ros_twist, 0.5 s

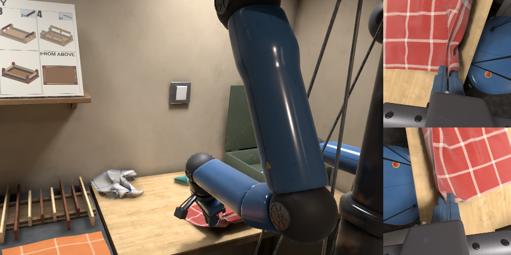R 283 -90 58, 25 41 -88, 96 0 28, 2. L 269 133 58, 30 -37 -88, -95 -11 -27, 6. Base. Camera -424 577 549, 85 -45 -26, -45 -89 5

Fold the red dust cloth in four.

right_twist: {linear: {x: 0.084, y: 0.001, z: 0.081}, angular: {x: -0.01, y: 0.17, z: 0.20}}
right_gripper: {position: 0.000}
left_twist: {linear: {x: 0.046, y: -0.002, z: 0.080}, angular: {x: -0.04, y: 0.18, z: 0.13}}
left_gripper: {position: 0.000}
cmd_vel: {linear: {x: 0.000, y: 0.000}, angular: {z: 0.000}}
